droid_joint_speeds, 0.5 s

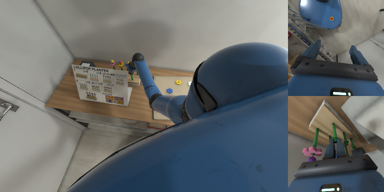R joints 14 26 78 11 -81 -25, 666 -318 147, 41 9 -91, -20 98 1, 11. L joints 0 -52 143 0 -92 0, 137 215 114, 0 0 -100, 0 100 0, 94. Torso joints 755. Base. Camera 85 -38 864, 41 -29 -87, -58 -82 0

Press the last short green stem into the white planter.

[0.00, 0.00, -0.13, 0.01, 0.13, -0.03, 1.00, -0.02, 0.01, 0.00, 0.00, -0.01, 0.02, 0.00, 0.000, 0.000, 0.000, 0.000]
